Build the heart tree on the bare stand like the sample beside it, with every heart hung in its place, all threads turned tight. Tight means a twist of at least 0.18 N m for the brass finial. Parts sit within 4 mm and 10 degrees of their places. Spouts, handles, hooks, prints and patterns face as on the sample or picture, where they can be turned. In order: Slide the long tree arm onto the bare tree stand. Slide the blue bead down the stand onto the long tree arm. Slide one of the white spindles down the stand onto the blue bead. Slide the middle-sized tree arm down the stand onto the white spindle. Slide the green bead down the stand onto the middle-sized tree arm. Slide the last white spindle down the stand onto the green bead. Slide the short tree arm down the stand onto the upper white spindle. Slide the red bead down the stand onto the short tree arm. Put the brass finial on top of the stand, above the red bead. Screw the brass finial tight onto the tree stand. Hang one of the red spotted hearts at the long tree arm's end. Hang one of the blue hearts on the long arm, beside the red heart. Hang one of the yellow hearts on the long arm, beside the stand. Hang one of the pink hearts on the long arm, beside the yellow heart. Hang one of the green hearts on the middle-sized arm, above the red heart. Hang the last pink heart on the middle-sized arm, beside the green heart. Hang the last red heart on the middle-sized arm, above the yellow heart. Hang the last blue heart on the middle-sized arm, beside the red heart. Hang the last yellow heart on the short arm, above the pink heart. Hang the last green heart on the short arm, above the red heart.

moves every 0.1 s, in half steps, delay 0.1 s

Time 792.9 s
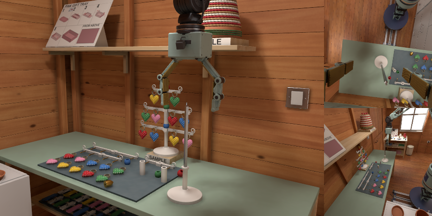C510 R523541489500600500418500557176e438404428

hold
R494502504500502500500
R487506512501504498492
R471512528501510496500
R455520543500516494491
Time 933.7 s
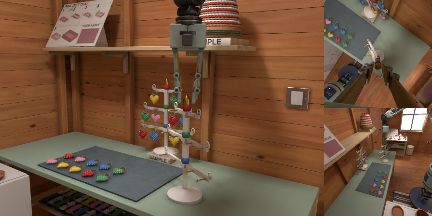C510 R523533505500600500600500503034e438407435

R500500500500416500500
R500500500500416500500
R500500500500416500500
R500500500500416500500
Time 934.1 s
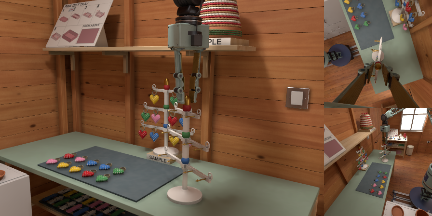C510 R523533505500600500580500560034e438407435

R500500500500416500500
R500500500500414500500
R500500500500414500500
R500500500500416500500
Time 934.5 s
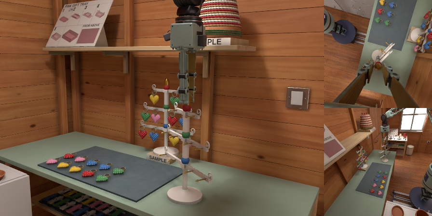C510 R523533505500600500531500595034e438406435

R500500500500416500500
R500500500500416500500
R500500500500414500500
R500500500500414500500
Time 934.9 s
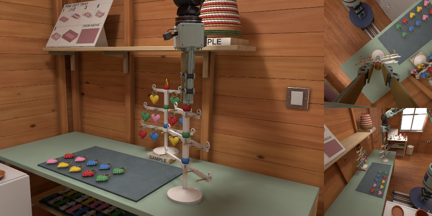C510 R523533505500600500471500596034e438406435

R500500500500416500500
R500500500500416500500
R500500500500416500500
R500500500500416500500
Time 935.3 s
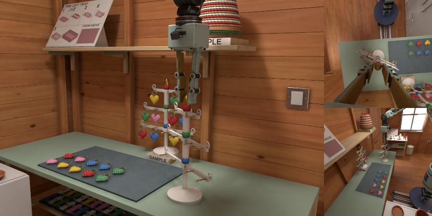C510 R523533505500600500421500561034e438406435

R500500500500414500500
R500500500500414500500
R500500500500416500500
R500500500500416500500
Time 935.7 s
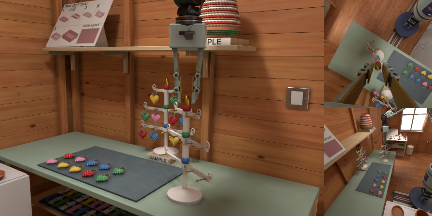C510 R523533505500600500400500504034e438407435

R500500500500416500500
R500500500500414500500
R500500500500416500500
R500500500501416498500
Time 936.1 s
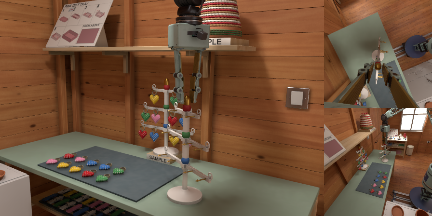C510 R523533505499600500416500446034e438407435

R500500500501414498500
R500500500500414500500
R500500500500416500500
R500502500500416500500
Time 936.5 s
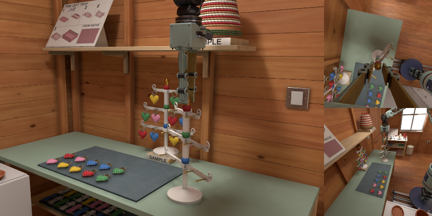C510 R523533505500600500463500407034e438407435

R500500500500416500500
R502500501500416500500
R500500500500416500500
R498500499500434500500
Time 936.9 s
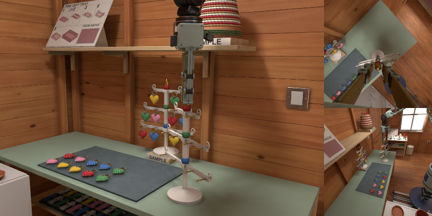C510 R523533505500600500523500403034e438407435

R500500500500466500500
hold
hold
R500500500500502500483
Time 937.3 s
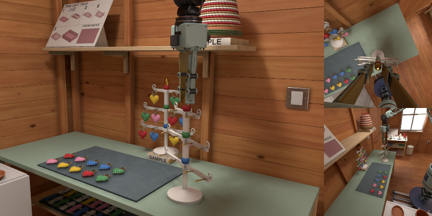C510 R523533505500600500537500407034e438407435

hold
hold
hold
hold
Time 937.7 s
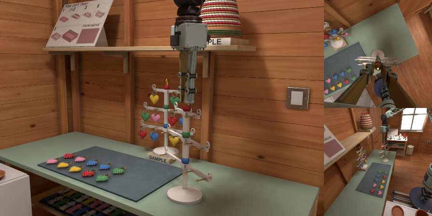C510 R523533505500600500537500407025e438407435

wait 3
R500500500500534500500
R500500500500568500500
R500500500500586500500
R500500500500586500500
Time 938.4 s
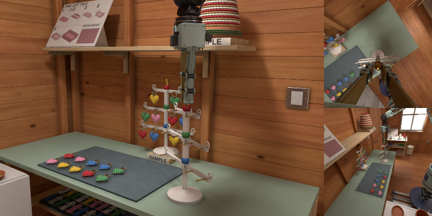C510 R523533505500600500507500400025e438407435

R500500500500586500500
R500500500500586500500
R500500500500586500500
R500500500500586500500
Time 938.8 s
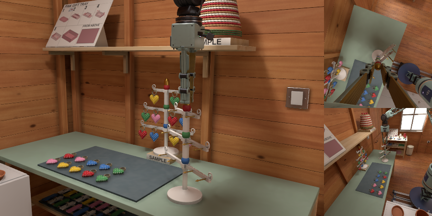C510 R523533505500600500447500415025e438407435

R500500500500586500500
R500500500500586500500
R500500500500586500500
R500500500500586500500
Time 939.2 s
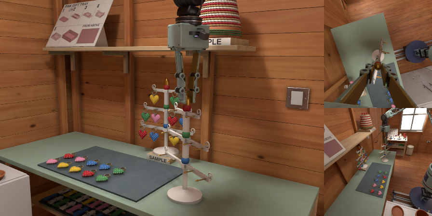C510 R523533505500600500407500462025e438407435

R500500500500586500500
R500500500500586500500
R500500500500586500500
R500500500500586500500
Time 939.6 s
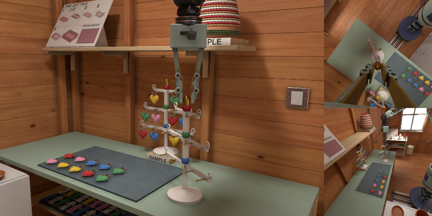C510 R523533505500600500403500523025e438407435

R500500500500586500500
R500500500500586500500
R500500500500586500500
R500500500500586500500
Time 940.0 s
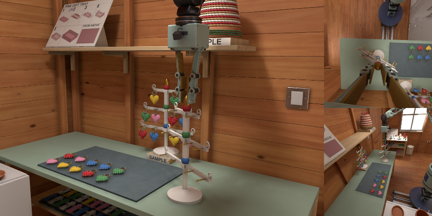C510 R523533505500600500434500576025e438407435

R500500500500586500500
R500500500500586500500
R500500500500586500500
R500500500500586500500
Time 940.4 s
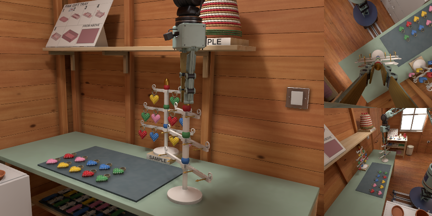C510 R523533505500600500491500600025e438407435

R500500500500586500500
R500500500500586500500
R500500500500586500500
R500500500500586500500
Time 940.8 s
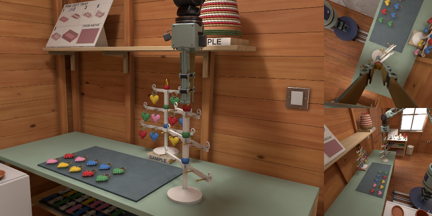C510 R523533505500600500551500586025e438407435

R500500500500586500500
R500500500500580500500
R500500500500552500500
hold
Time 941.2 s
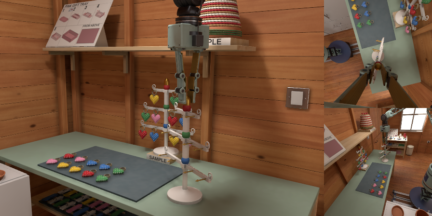C510 R523533505500600500590500544025e438407435

hold
hold
R500506500500514500500
R500510500500530500500
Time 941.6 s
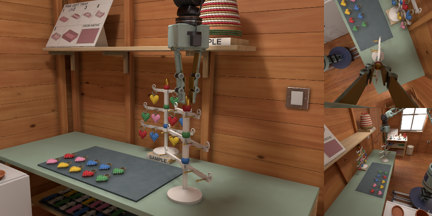C510 R523533505500600500592500540025e438407435

R500512500500548500500
R500512500500562500500
R500512500500570500500
R500512500500572500500
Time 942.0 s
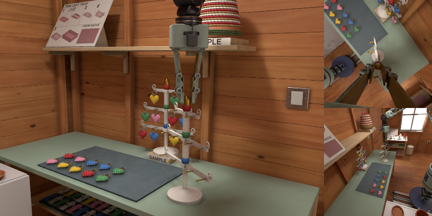C510 R523533505500600500600500504025e438407435

R500512500500572500500
R500512500500566500500
R500512500500542500500
R500512500500518500500
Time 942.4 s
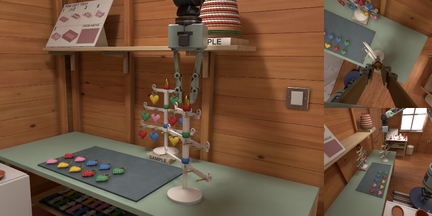C510 R523533505500600500591500458025e438407435

R500510500
hold
R500510500499504502500
R500510500499524502500
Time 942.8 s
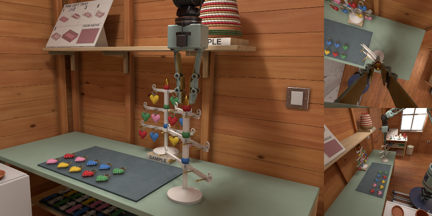C510 R523534505500600500589500455025e438407435

R500510500500540500500
R500508500500532500500
hold
R500506500500502500490
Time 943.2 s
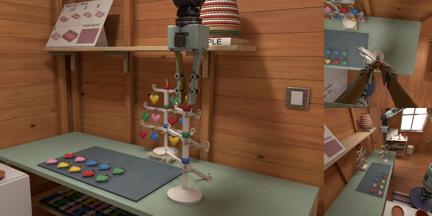C510 R523534505500600500579500438025e438407435

R500506500500500500500
hold
hold
hold
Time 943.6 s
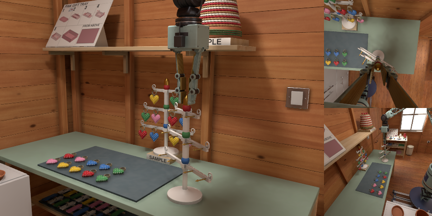C510 R523534505500600500578500438025e438407435

hold
R500502500500500500510
R500500500500494500509
R500498500500464500500
R500498500500432500500
R500500500500416500500
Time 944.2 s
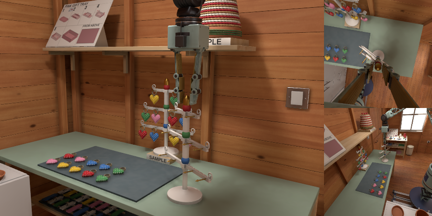C510 R523534505500600500591500458034e438407435

R500500500500414500500
R500500500500414500500
R500500500500414500500
R500500500500414500500
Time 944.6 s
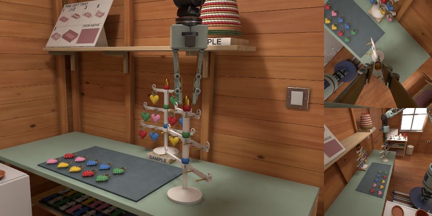C510 R523534505500600500598500520034e438407435

R500500500498414499500
R500500500500414500500
R500500500500414500500
R501500498500414500500
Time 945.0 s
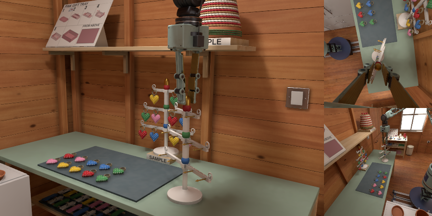C510 R523534505500600500568500573034e438407435

R500500500500412500500
R500500500500418500500
R500502500500448500500
hold
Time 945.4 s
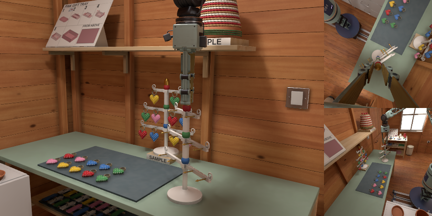C510 R523534505500600500521500598034e438407435

hold
R500500500500502500483
hold
R500500500500500500500
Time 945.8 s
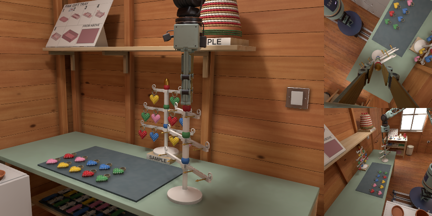C510 R523534505500600500521500598025e438407435

hold
hold
hold
R500506500500508500490
R500510500500516500500
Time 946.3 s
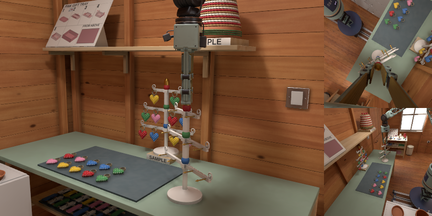C510 R523534505500600500522500598025e438407435

R500510500500528500500
R500510500500534500500
R500510500500524500500
hold
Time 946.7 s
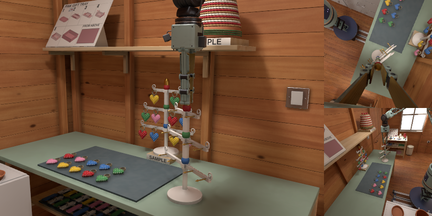C510 R523534505500600500538499592024e438406435

R500510500499504502500
hold
hold
hold
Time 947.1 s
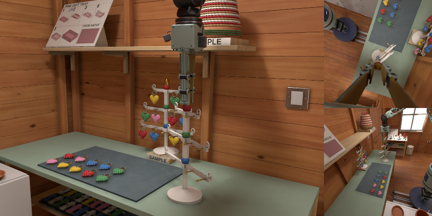C510 R523534505500600500539500592024e438407435

R500510500500502500513
hold
hold
hold
R500498500500502500500
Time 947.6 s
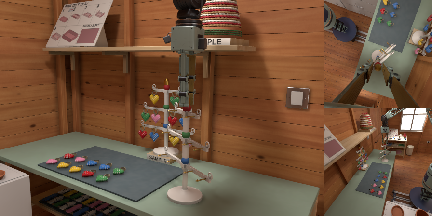C510 R523535505500600500540500592038e438407435

hold
R500496500
R500488500
R500474500
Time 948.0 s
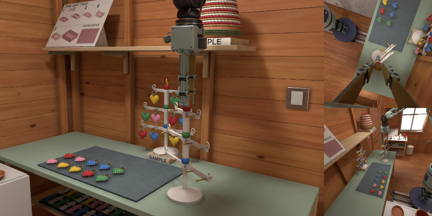C510 R523534505500600500540500591038e438407435

R500458500
R501446498
R501440498
R500450500
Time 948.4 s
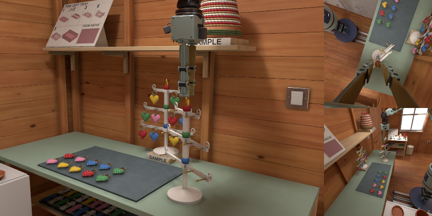C510 R523524505500600500540500591038e436405433

R499466502
R500482500
hold
hold
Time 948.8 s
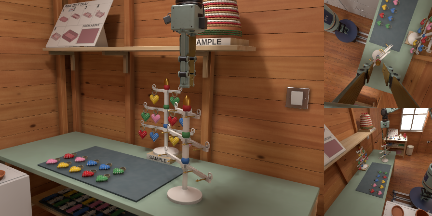C510 R523519505500600500540500591038e435404432

hold
hold
B496500500
B486500500
B472500500
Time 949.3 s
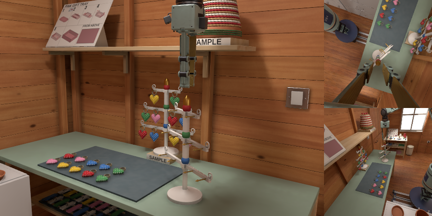C510 R523519505500600500540500591038e434404431

B458500500
B448499500
B443499499
B443500499
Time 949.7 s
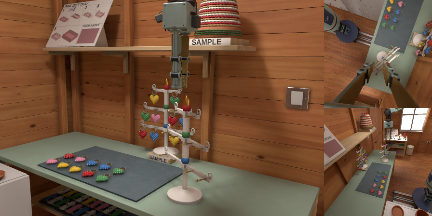C510 R513519490500600500540500591038e423404415

B449500500
B459499500
B472499500
B487500500
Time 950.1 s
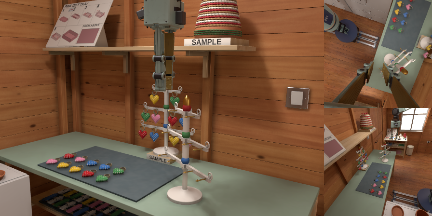C510 R502519473500600501541499591038e413404399

hold
hold
hold
hold
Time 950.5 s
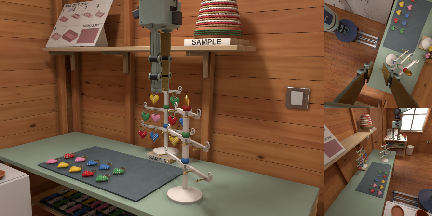C510 R501519472500600500541500591038e412404399

hold
hold
R494506506500496500500
R486516516499492502500
R474532531499486502500
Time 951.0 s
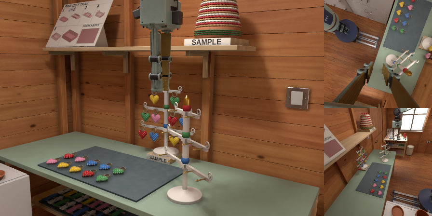C510 R500520472500600500539500592038e412404400

R463546544499480504500
R450558556499474504500
R445566563498470506500
R442568566500468506500
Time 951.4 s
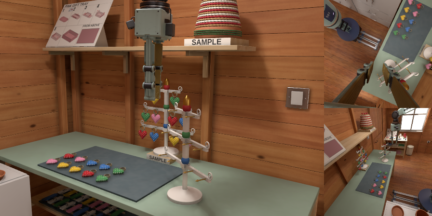C510 R491530482497600499524502597038e412408408

R442568566500468506500
R441568564500468506500
R440570565500468506500
R442570566502468507500
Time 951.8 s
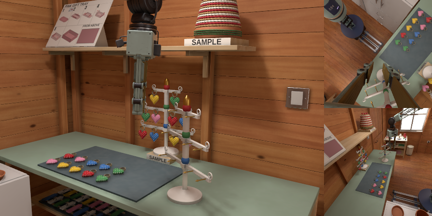C510 R479544496494600496501505600038e412414420

R442568566502468507500
R442568566502468507500
R442568566502468507500
R442568566501468504500
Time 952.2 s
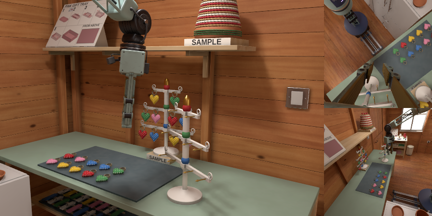C510 R467559509491599493477505597038e411422433

R442568566501468504500
R442568566502470507500
R443570564502470507500
R442570566502468507500
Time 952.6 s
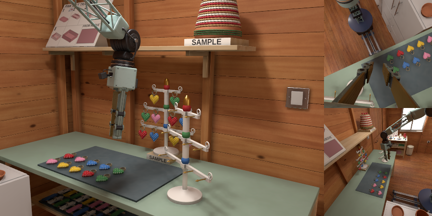C510 R455573523489599489456505590038e409433447

R442568566502468505500
R444568567502468505500
R442568566500468506500
R442570566500470506500
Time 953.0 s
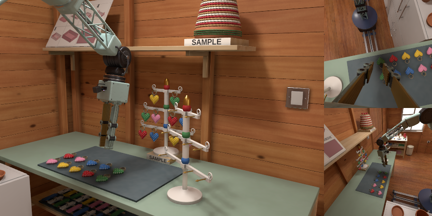C510 R443587537488598486436503577038e406446461

R443570564502470505500
R450564556502474505500
R459558547502478505500
R473548533503484503500
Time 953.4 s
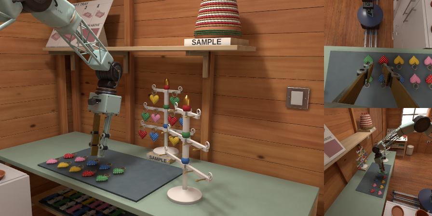C510 R432601549487597481421502562038e402459473

R484536520504490501500
R493522508
R499514502
hold
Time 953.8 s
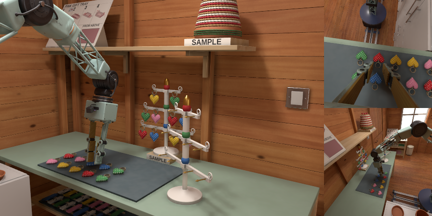C510 R429608553487597481417500556038e401464476

hold
R500500500
hold
hold
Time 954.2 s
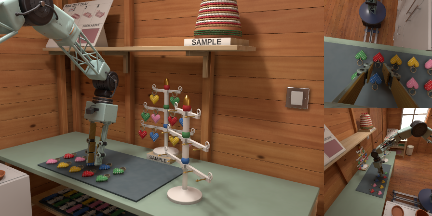C510 R429608553487598482418500557038e401463476

R500510500
R499520502
R499534502
R501538503
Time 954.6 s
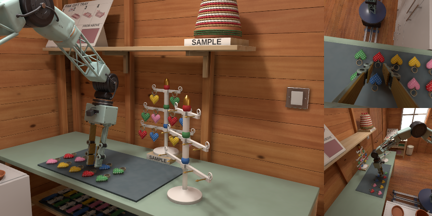C510 R429612553487597482418500557038e401465477

R502534501
R500522500
R500508500
hold
